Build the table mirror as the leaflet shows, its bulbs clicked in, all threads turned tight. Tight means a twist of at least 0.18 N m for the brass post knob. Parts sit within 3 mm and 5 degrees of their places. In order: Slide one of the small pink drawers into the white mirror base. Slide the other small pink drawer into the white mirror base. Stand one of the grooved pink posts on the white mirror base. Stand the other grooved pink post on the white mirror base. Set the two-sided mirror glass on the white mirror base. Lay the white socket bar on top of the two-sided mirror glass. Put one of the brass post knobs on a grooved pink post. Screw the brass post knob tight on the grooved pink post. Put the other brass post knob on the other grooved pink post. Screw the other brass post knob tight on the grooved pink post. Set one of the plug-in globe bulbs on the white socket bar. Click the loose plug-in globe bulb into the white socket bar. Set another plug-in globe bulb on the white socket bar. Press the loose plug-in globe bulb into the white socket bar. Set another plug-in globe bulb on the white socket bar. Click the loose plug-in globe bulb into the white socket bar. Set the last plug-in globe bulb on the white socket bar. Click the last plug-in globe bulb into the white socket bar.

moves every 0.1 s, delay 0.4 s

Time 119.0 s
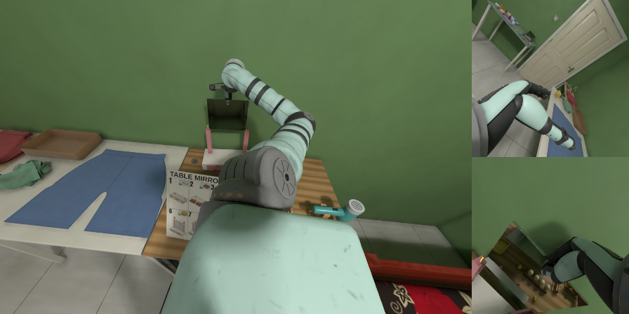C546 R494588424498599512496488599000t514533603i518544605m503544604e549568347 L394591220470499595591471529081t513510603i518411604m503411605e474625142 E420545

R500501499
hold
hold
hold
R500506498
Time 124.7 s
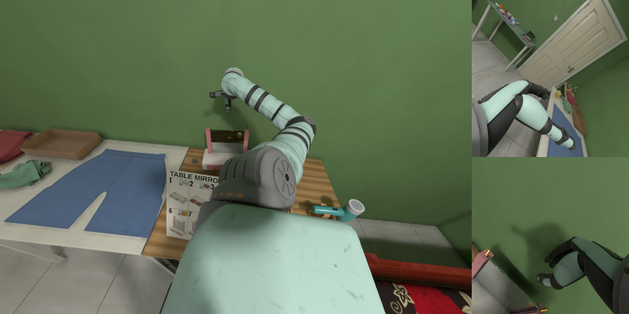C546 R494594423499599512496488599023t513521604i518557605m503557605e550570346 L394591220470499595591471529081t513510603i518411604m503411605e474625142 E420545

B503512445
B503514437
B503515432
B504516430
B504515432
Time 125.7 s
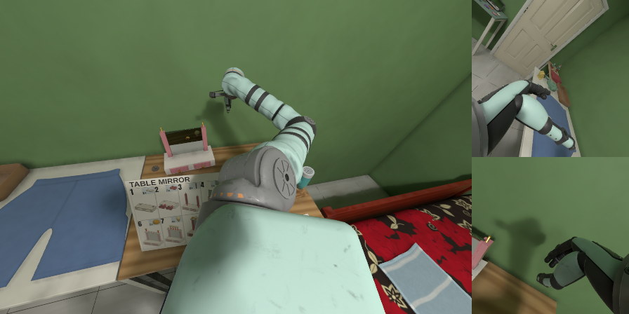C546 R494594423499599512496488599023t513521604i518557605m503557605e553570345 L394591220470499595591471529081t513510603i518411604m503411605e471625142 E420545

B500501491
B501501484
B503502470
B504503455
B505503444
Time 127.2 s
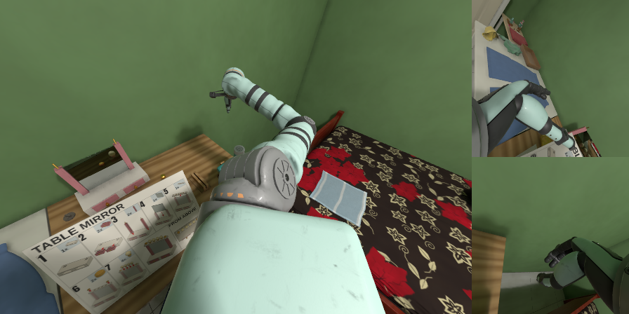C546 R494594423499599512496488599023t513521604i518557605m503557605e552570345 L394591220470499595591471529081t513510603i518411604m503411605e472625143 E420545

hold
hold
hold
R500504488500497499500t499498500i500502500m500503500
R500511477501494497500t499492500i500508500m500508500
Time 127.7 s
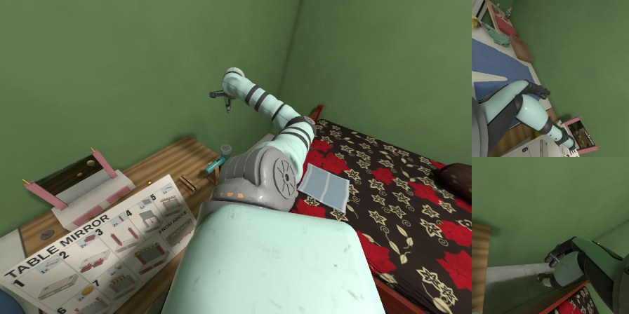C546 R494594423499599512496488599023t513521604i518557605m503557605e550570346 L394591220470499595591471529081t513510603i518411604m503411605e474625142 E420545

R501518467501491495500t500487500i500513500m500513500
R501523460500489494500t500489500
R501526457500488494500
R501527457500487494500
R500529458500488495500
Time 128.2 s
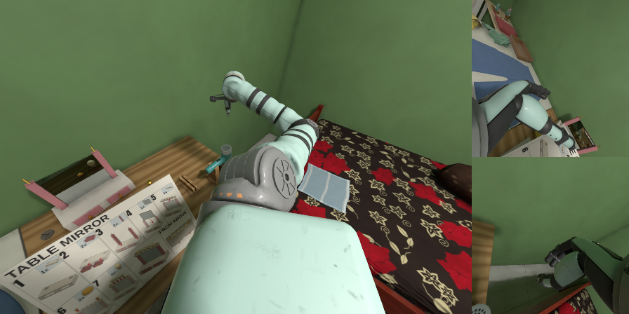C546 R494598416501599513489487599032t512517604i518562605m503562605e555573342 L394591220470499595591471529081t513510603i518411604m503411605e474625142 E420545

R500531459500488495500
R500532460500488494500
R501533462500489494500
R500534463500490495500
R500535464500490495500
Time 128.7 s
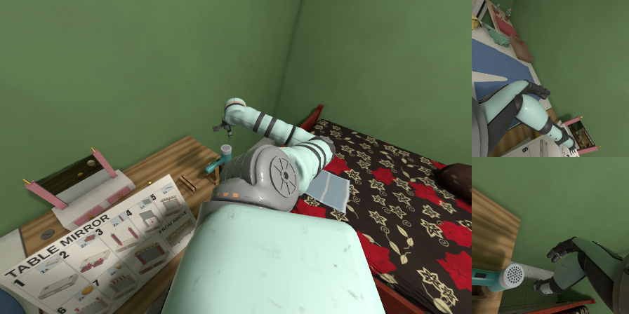C546 R494613394509598516466488593049t513508604i518570605m503570605e564581328 L394591220470499595591471529081t513510603i518411604m503411605e473625142 E420545

R500536465500490495500
R500537466500490496500
R500537467500490496500e504509479
R501538467500491495500e502508482
R501538467500491495500
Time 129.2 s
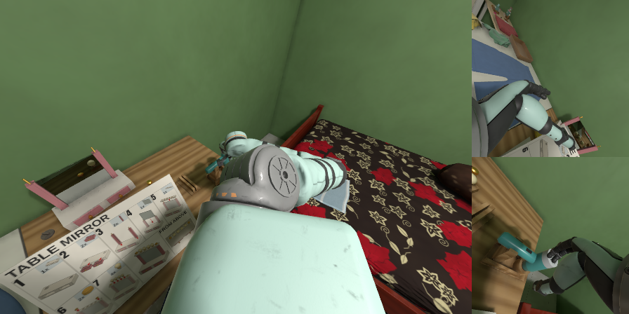C546 R495633374516597520446492584049t513508604i518570605m503570605e568589315 L394591220470499595591471529081t513510603i518411604m503411605e473625142 E420545

R500537468500491496500
R500532472500492496500
R500526477500493497500
R500517484499495498500
R500509491
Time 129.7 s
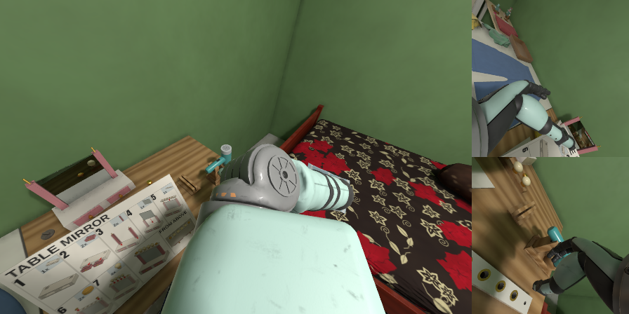C546 R495655356521595524432497573049t513508604i518570605m503570605e569595303 L394591220470499595591471529081t513510603i518411604m503411605e473625142 E420545

R500503496500499499500
hold
hold
hold
hold
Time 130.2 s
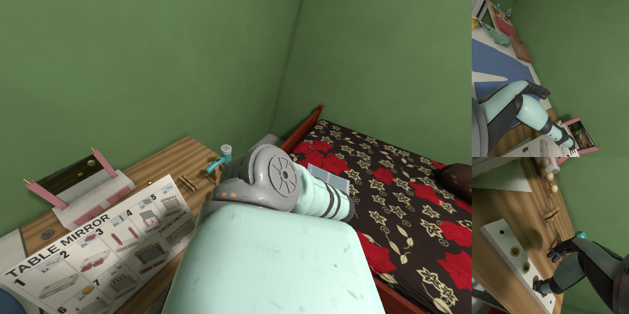C546 R495666346522594526425500566049t513508604i518570605m503570605e568597299 L394591220470499595591471529081t513510603i518411604m503411605e474625143 E420545

R499499501
R499500502
hold
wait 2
R502508502
R504518505
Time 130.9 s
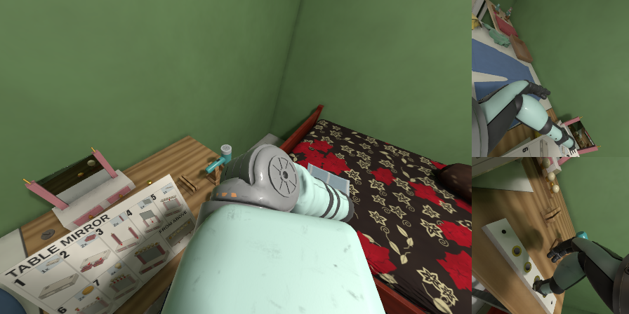C546 R495666347523594526425500566049t513508604i518570605m503570605e568597299 L394591220470499595591471529081t513510603i518411604m503411605e474625143 E420545

R505520505499501500500
R505517505
R504514504
R502510503e498502503
R501505501e499501503
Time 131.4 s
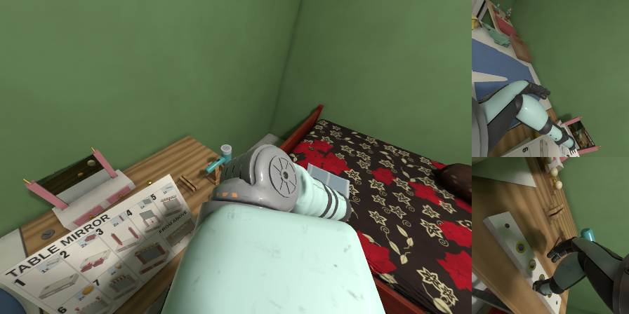C546 R496673348523594525425500566049t513508604i518570605m503570605e567599299 L394591220470499595591471529081t513510603i518411604m503411605e474625143 E420545

Re500500501
hold
hold
Rt500504500i500497500m500497500
Rt500506500i500495500m500495500
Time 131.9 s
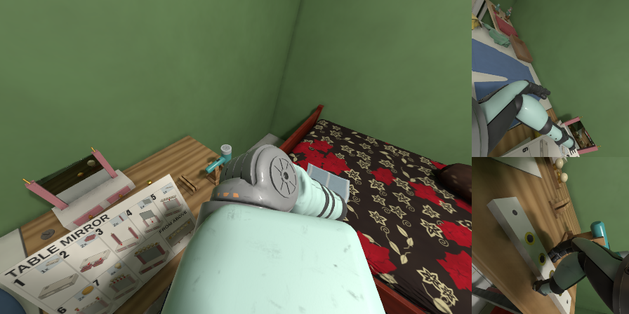C546 R498678350523594525425500566049t513508604i518570605m503570605e566600300 L394591220470499595591471529081t513510603i518411604m503411605e473625143 E420545

Ri500495500m500495500
Rt500505500i500495500m500495500
Rt500504500i500495500m500495500
Rt500504500i500495500m500495500
Rt500504500i500495500m500495500
Rt500501500i500499500m500499500
Rt500507499i500496499m500499499
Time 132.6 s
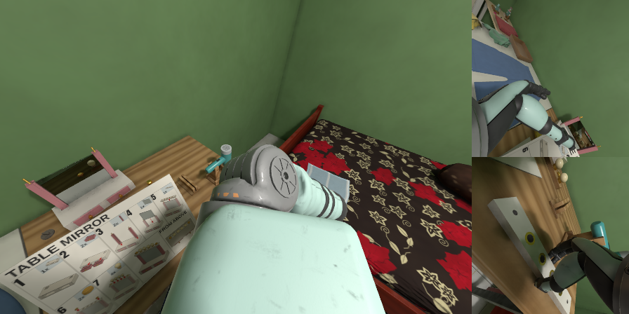C546 R498678350523594525425500566037t513515604i518564605m503564605e566600300 L394591220470499595591471529081t513510603i518411604m503411605e473625143 E420545

Rt501513497i500493498m500497498
Rt501515497i500491498m500496499
Rt501515497i500490498m500494499
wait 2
R499489500
R499478501
R500470504500501500500
R500465509500503500500
R498461517501506500500
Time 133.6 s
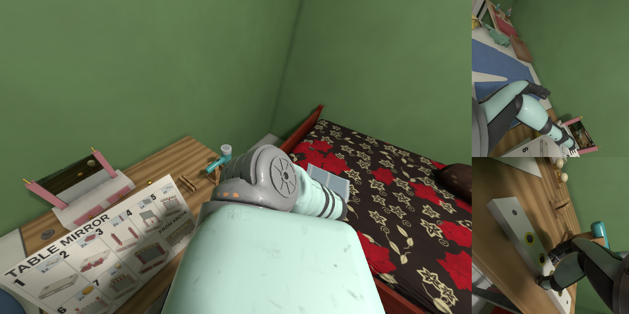C546 R498677350523594525425500566031t513517604i518561605m503561605e566599300 L394591220470499595591471529081t513510603i518411604m503411605e473625143 E420545

R498458524501508500500e501490517
R498457528500509500500e499489522
R497457529500510500500e497492522
R497457529500510500500e494494522
R498458530501510500500e493494523
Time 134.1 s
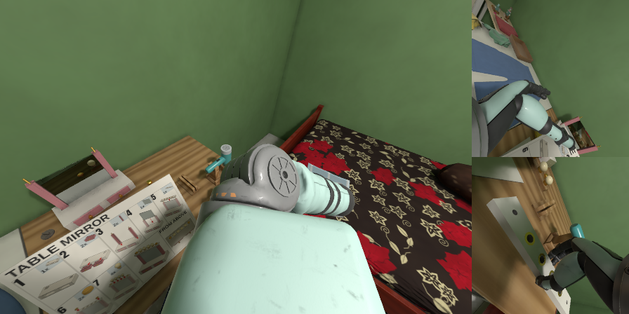C546 R497659356524594524430500571031t513517604i518561605m503561605e569593306 L394591220470499595591471529081t513510603i518411604m503411605e473625143 E420545

R498459532501511500500e490494526
R497461533501512500500
R497463536500512499500
R497466539500513499500
R497469541501514500500
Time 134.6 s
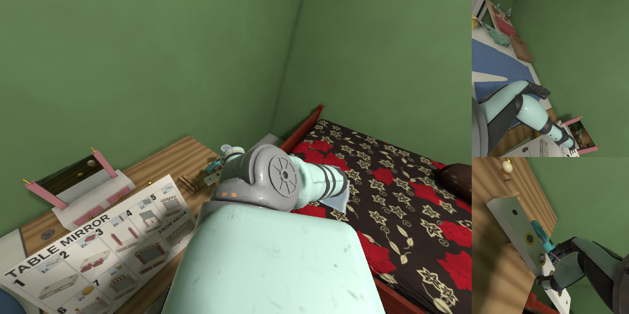C546 R497636372528594519444500583031t513517604i518561605m503561605e566589319 L394591220470499595591471529081t513510603i518411604m503411605e473625142 E420545

R497472543501515500500
R497476545501515500500
R497479545501515500500
R498482540501514499500
R499485532501511499500
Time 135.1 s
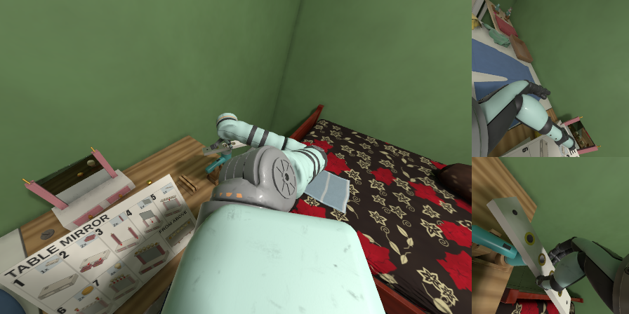C546 R496618393532594511467500594031t513517604i518561605m503561605e555585336 L394591220470499595591471529081t513510603i518411604m503411605e474625142 E420545

R499489521501507500500
R499493512501504500500
R500496504
R501498500
R501499499501500500500
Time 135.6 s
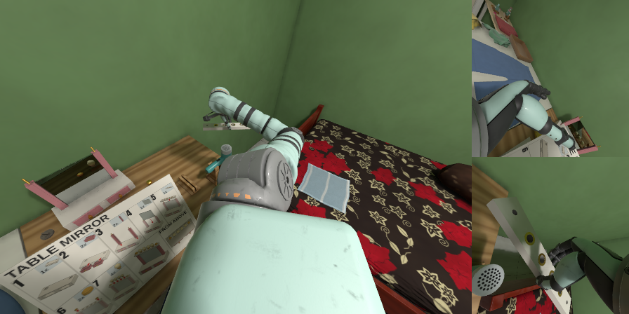C546 R496609414534594502492501600031t513517604i518561605m503561605e543579348 L394591220470499595591471529081t513510603i518411604m503411605e474625142 E420545

hold
hold
B499499508
B498499521
R500498499 B497498536
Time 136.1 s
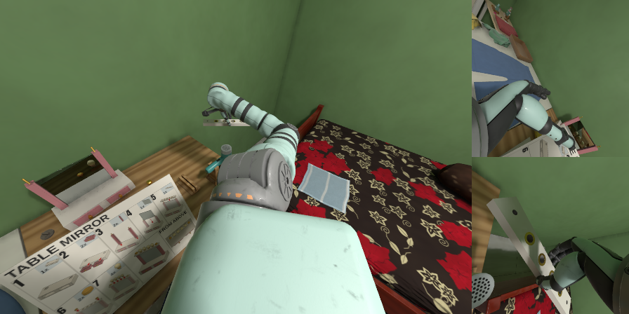C546 R496608417534594502494500600031t513517604i518561605m503561605e542579349 L394591220470499595591471529081t513510603i518411604m503411605e474625142 E420545

B496497549
B495496559
B495495567
B494495570
B494495570
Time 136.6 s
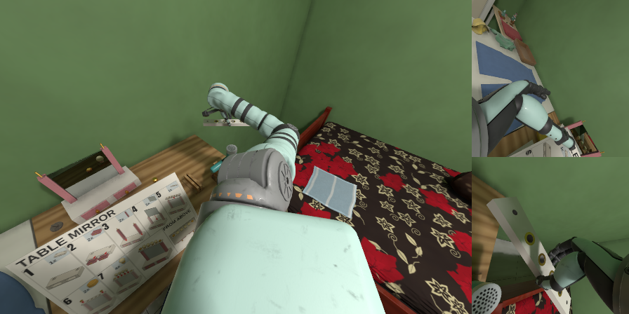C546 R496608417534594502494500600031t513517604i518561605m503561605e542579349 L394591220470499595591471529081t513510603i518411604m503411605e474625142 E420545

B495495566
B495496559
B496497549
B497498536
B498498522
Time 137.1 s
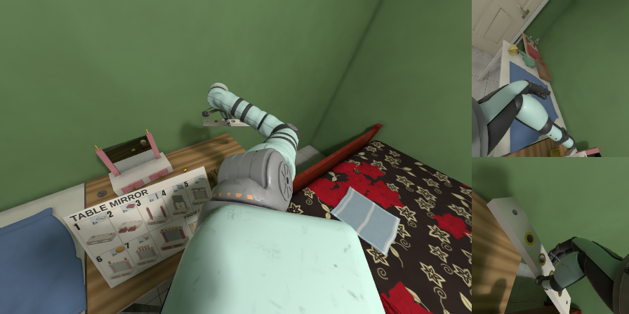C546 R496608417534594502494500600031t513517604i518561605m503561605e539579350 L394591220470499595591471529081t513510603i518411604m503411605e476625142 E420545

B499499510
B500498511
B500495523
B499491538
B498488550
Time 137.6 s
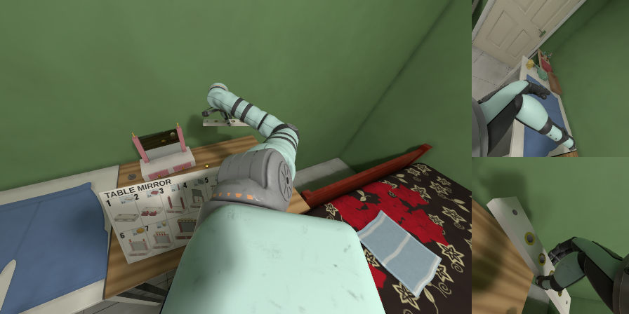C546 R496608417534594502494500600031t513517604i518561605m503561605e541579349 L394591220470499595591471529081t513510603i518411604m503411605e474625142 E420545

B498486560
B499485567
B499485570
B499485569
B499485565
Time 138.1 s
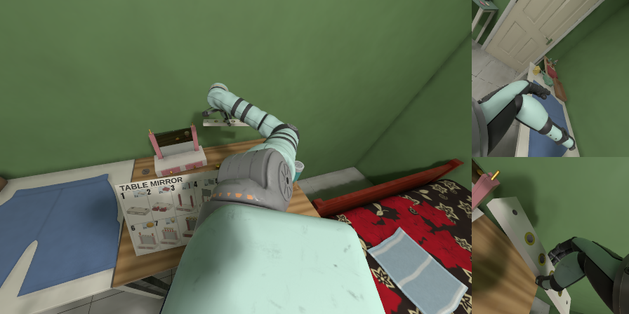C546 R496608417534594502494500600031t513517604i518561605m503561605e539579351 L394591220470499595591471529081t513510603i518411604m503411605e476625143 E420545

B498487558
B498490547
B499492535
B500495520
hold
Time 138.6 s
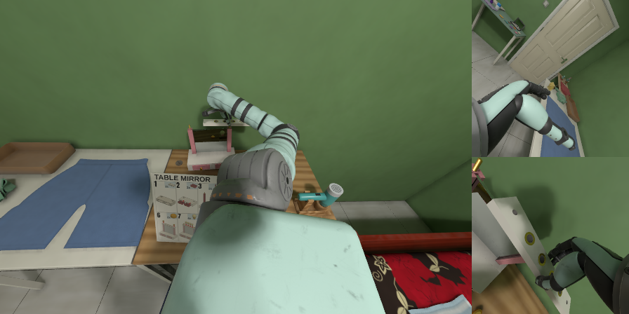C546 R496608417534594502494500600031t513517604i518561605m503561605e540579350 L394591220470499595591471529081t513510603i518411604m503411605e476625142 E420545

hold
hold
hold
hold
hold
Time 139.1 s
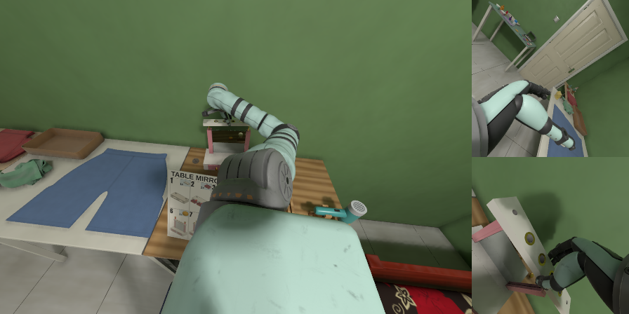C546 R496608417534594502494500600031t513517604i518561605m503561605e542579348 L394591220470499595591471529081t513510603i518411604m503411605e474625141 E420545

hold
hold
hold
R500494509500504500500
R500492520500507499500
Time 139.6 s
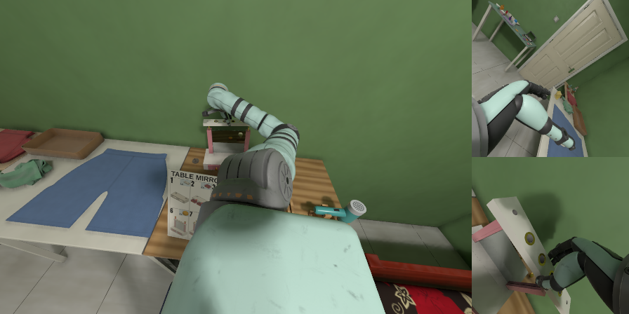C546 R496608417534594502494500600031t513517604i518561605m503561605e542579349 L394591220470499595591471529081t513510603i518411604m503411605e474625142 E420545

R499501517500506499500
R499511510
R500514504501501500500
R500512500
R500506498
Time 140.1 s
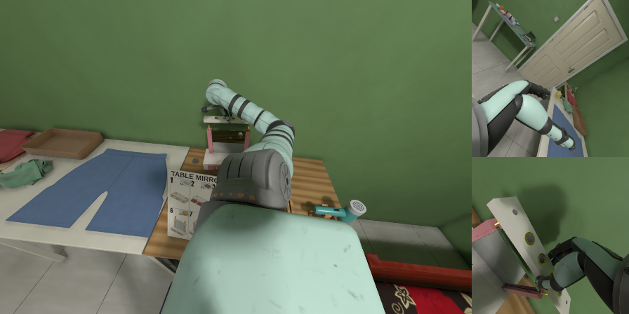C546 R496607422534594500501500600031t513517604i518560605m503561605e538577352 L394591220470499595591471529081t513510603i518411604m503411605e474625142 E420545

hold
hold
hold
hold
hold
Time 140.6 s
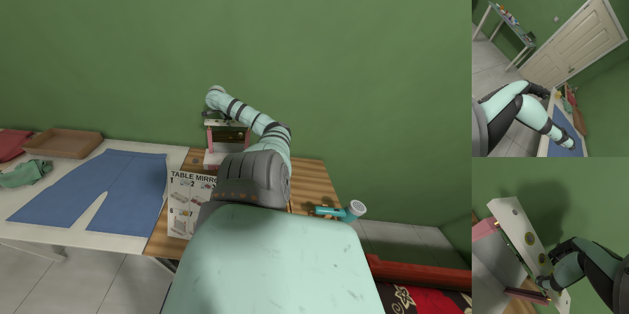C546 R496613424535594500502500600031t513517604i518560605m503561605e536579352 L394591220470499595591471529081t513510603i518411604m503411605e474625142 E420545

R501497497
hold
hold
R500498499
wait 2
R500500500500501500500
R500502500499501500500
R499503500
R500503499
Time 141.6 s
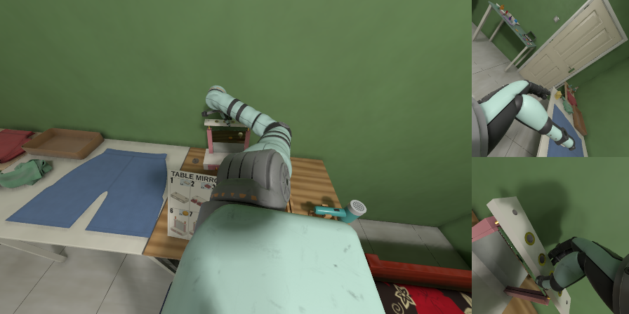C546 R496613424535594500502500600031t513517604i518560605m503561605e536579352 L394591220470499595591471529081t513510603i518411604m503411605e474625142 E420545

R500503499
R500503499
R500503499
R500503499
R500503499
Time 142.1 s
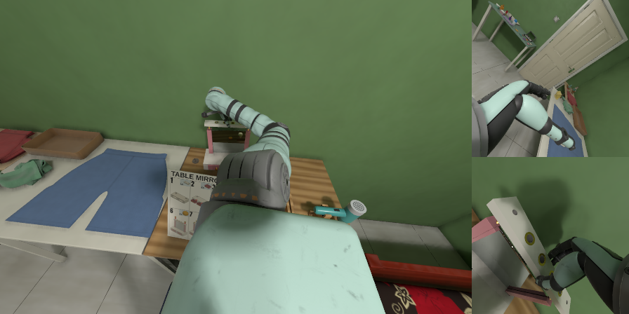C546 R496616424535594498503501600031t513517604i518560605m503561605e535580352 L394591220470499595591471529081t513510603i518411604m503411605e474625142 E420545

R500503498
R500502498
R500502499
R500503499
R501503499
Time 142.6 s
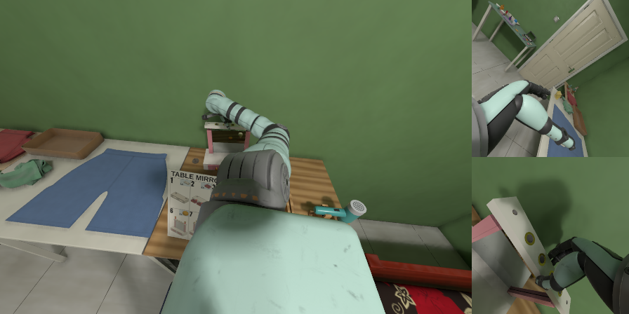C546 R496619424535594498503501600031t513517604i518560605m503561605e535581351 L394591220470499595591471529081t513510603i518411604m503411605e474625142 E420545

R501503499
R500503499
R500501499
hold
hold
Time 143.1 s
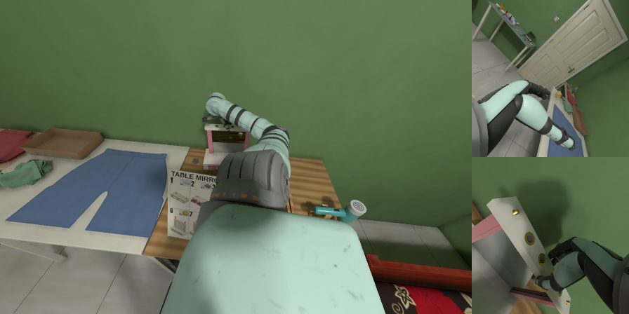C546 R496621424535594498503501600031t513517604i518560605m503561605e535582351 L394591220470499595591471529081t513510603i518411604m503411605e474625142 E420545

Rt501508499i499495499m501497499
Rt501500500i500499500m500499500
R500499499t500499500i500501500m500501500
Rt500499500i500502500m500502500
Rt500499500i500503500m500503500
Rt500498500i500503500m500503500
Rt500495500i500505500m500506500
hold
Ri500503500m500503500
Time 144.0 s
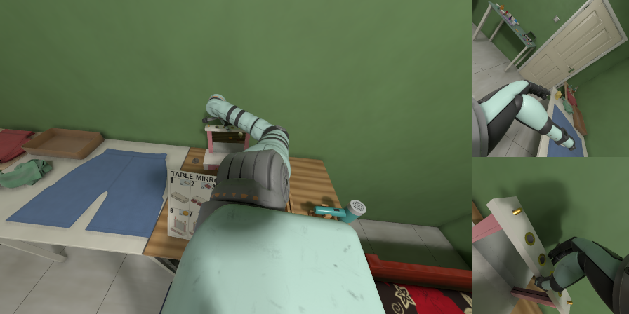C546 R496622424535594498503501600035t513515605i518562605m503563605e535582351 L394591220470499595591471529081t513510603i518411604m503411605e474625142 E420545

Ri500502500
hold
hold
R498491499
R493479499
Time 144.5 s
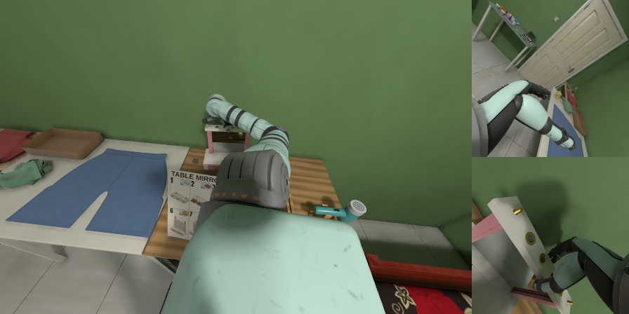C546 R496622424535594498503501600046t513510605i518568605m503569605e535582351 L394591220470499595591471529081t513510603i518411604m503411605e474625142 E420545

R490471492
R489467481
R491470470e507495499
R494476460e512497496
R497483461
R499489472
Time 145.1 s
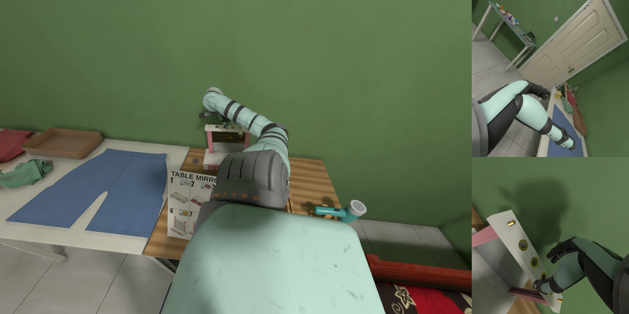C546 R492612421534594499503500600046t513510605i518569605m503569605e534580352 L394591220470499595591471529081t513510603i518411604m503411605e474625142 E420545

R499493484
R499496493
hold
hold
hold
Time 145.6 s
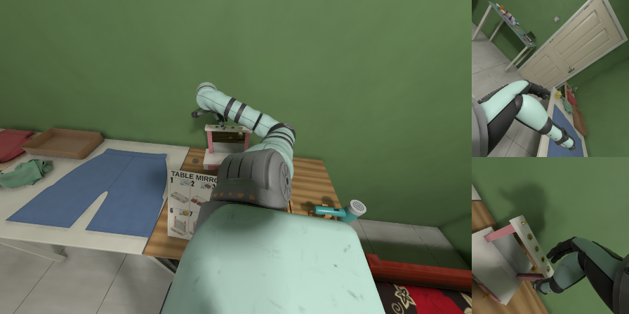C546 R490604405534594499503500600046t513510605i518569605m503569605e539579351 L394591220470499595591471529081t513510603i518411604m503411605e474625142 E420545

B496500500
B484500499
B470499499
B464499499
B468499499
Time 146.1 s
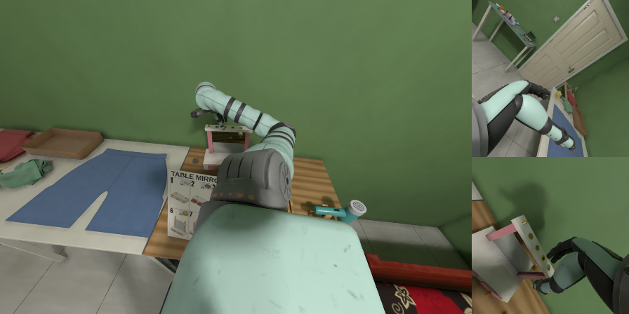C546 R490604405535594498503501600046t513510605i518569605m503569605e540578350 L394591220470499595591471529081t513510603i518411604m503411605e474625142 E420545

B481499499
hold
hold
hold
hold
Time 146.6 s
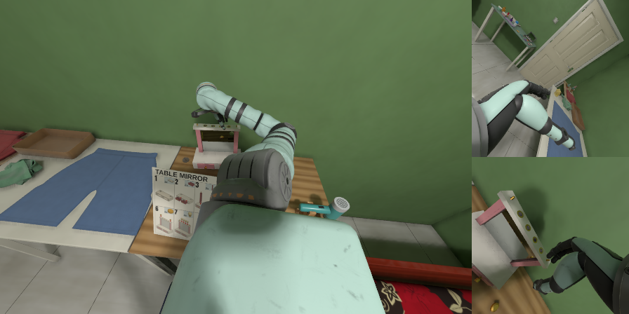C545 R488603405533594499503500600046t513510605i518569605m503569605e534579351 L393589220470498595592472529081t513510603i518411604m503411605e469625143 E420545

hold
hold
hold
hold
hold
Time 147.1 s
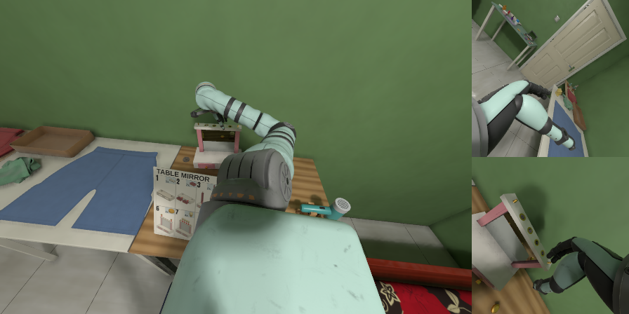C546 R490604405535594498503501600046t513510605i518569605m503569605e541579350 L395591220470499595591470529081t513510603i518411604m503411605e475625142 E420545

hold
Re504489502
Re509474504
Re509465505
Re506463505
